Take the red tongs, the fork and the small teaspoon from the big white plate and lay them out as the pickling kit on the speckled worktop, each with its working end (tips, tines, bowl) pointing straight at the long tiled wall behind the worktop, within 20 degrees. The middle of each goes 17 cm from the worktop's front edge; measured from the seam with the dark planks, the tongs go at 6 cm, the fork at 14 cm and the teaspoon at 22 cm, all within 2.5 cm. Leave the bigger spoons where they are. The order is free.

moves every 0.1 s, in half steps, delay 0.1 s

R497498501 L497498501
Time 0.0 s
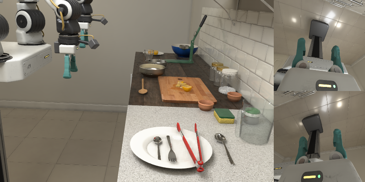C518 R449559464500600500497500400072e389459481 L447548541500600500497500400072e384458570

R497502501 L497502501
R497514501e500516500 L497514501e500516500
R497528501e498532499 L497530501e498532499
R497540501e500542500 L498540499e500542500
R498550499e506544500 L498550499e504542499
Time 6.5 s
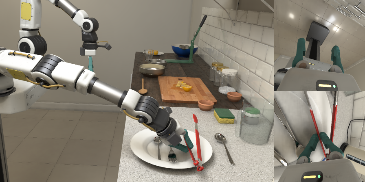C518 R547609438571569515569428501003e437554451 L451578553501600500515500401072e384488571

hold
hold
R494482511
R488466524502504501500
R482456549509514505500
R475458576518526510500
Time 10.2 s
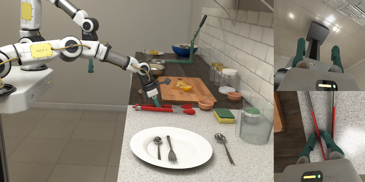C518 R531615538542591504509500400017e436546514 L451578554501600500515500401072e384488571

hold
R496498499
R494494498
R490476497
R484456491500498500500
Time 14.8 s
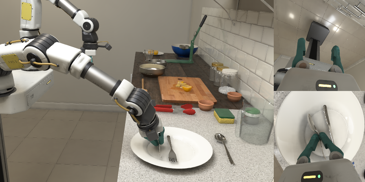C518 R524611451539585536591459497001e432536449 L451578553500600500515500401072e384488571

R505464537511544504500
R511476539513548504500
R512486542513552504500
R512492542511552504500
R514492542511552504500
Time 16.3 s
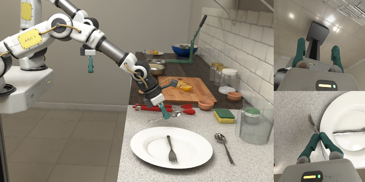C518 R534602482552585494508488401001e436525494 L451578553501600500515500401072e384488571

R513508538511552504500
R512520535511552504500
R511532531511550504500
R508540520508532502500
R505546510504516499500
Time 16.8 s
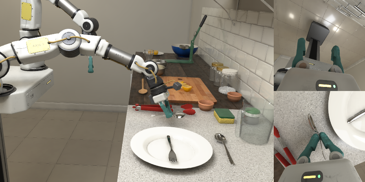C518 R538607492542588480461498408001e440541503 L451578554501600500515500401072e384488571

R504540506
R502526501503502499511
R499512497
hold
hold
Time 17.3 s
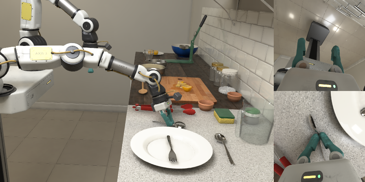C518 R540616494540589479454500411001e442552501 L451578554501600500515500401072e384488571

hold
hold
hold
hold
R491476501
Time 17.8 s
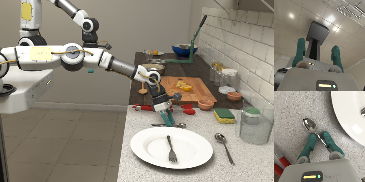C518 R540616494540589479454500411017e442552501 L451578554501600500515500401072e384488571

R484452499501504498504
R476442477507520490500e481432532
R472448451514536483500
R476464431520548477500
R481484420521552475500
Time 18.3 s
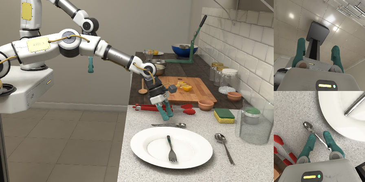C518 R536605489544587478442509419021e438537507 L451578554500600500515500401072e384487571

R483492415521554473500
R483494415521554473500
R483494415521554473500
R485496417521554475500
R485498417521554475500
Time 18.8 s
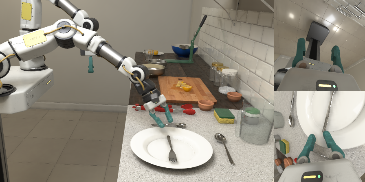C518 R531603467552580471417540461021e436530505 L451578554500600500515500401072e384487571

R488504420521550475500
R495514437514536482500
R501520458508522488500
R504512480
R499504496500502500500
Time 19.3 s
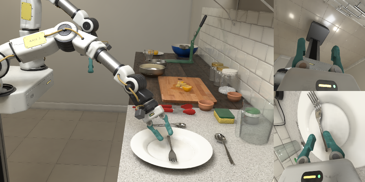C518 R530606448554576463419558502021e438533500 L451578553501600500515500401072e384487571

R497498501500500500500
hold
R498500499
R506508496
R513516492
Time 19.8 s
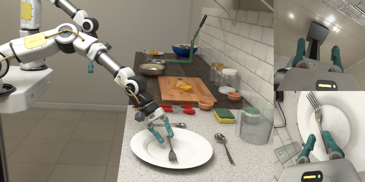C518 R530607447554575462419559503021e439534500 L451578553501600500515500401072e384487571

R514522490
R514522488
R511516491
R508512494
R503508497
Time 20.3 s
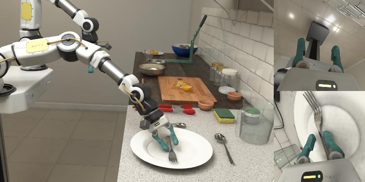C518 R534612445554576462419559502021e442541496 L451578553501600500515500401072e384487571

R501508496500500500479
hold
hold
hold
hold
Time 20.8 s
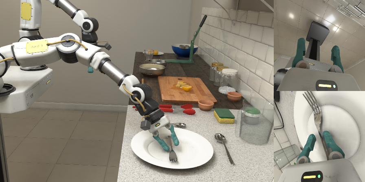C518 R535612445553576462419558502021e442542495 L451578554501600500515500401072e384487571

hold
R496502501
hold
hold
hold
R493484502
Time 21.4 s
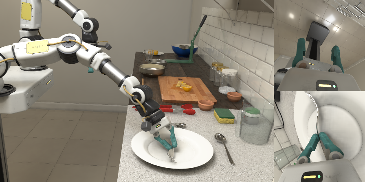C518 R535613444554575462419559502002e442543495 L451578553501600500515500401072e384487571

R490466505502498501500
R490450524501484498500
R490450543501468498500
R493462561501456498500
R496476570501450498500
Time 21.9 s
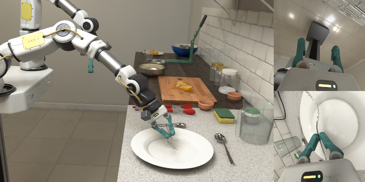C518 R533604451560575472421560490002e439531495 L451578554500600500515500401072e384487571

R501486576501448498500
R501492576501446498500
R500494578501446496500
R500492578503446497500
R498492577503446497500
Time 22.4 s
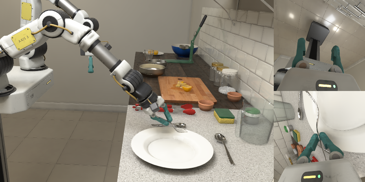C518 R534602471568573503436561454002e434519479 L451578553500600500515500401072e384488571

R499492575501446496500e502514463
R497494575501446496500
R496496577501446496500
R496496577503446497500
R494496576503446497500
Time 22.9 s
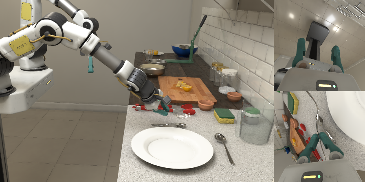C518 R534600492560572536467563430002e434523470 L451578553501600500515500401072e384488571

R494500576501446496500
R495506574501448496500
R498520566501450498500
R500534559501452498500
R501542536501470498500
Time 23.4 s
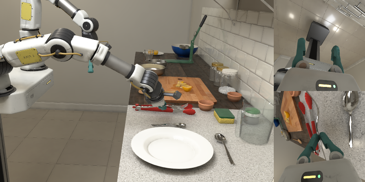C518 R533603511537570561506564423002e441536472 L451578553501600500515500401072e384488571

R503546518501488498500
R502538507
R501526503501500498511
R497512501
R498502499
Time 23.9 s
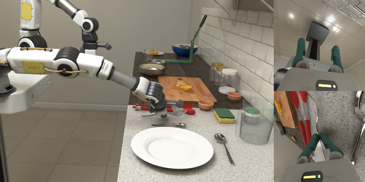C518 R535614515531569565514564425002e444551476 L451578553501600500515500401072e384488571

hold
hold
hold
hold
hold
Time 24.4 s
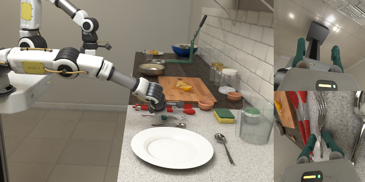C518 R535614515531569565514564425017e444552477 L451578553501600500515500401072e384488571

R493478496
R487454489500500500540
R467430485500500500540
R446422485500500500540
R430426488500500500540
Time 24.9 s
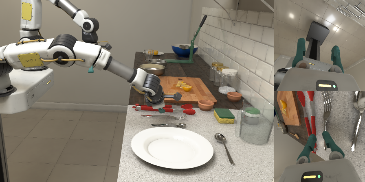C518 R530603512532569565514564425018e442540472 L451578553500600500515500401072e384488571

R420436493499498502540
R431452499499498502526
R450466499
R473482500
hold
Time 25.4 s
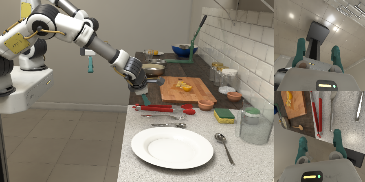C518 R514590511532570564514564424072e430517466 L451578553500600500515500401072e384488571

hold
hold
hold
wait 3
R499498502
hold
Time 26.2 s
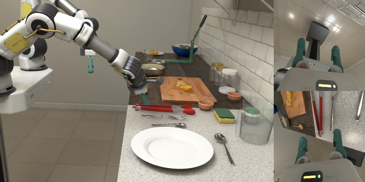C518 R514590511531570565514564424072e429516466 L451578553501600500515500401072e384488571

hold
hold
hold
hold
hold
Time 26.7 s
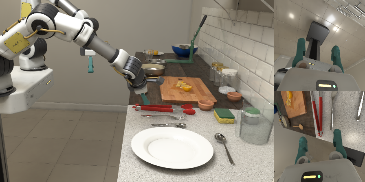C518 R514590511531570565514564424072e429516466 L451578553501600500515500401072e384488571

hold
hold
hold
hold
hold
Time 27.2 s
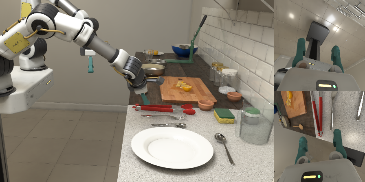C518 R514590511531570565514564424072e429516466 L451578553501600500515500401072e384488571

done
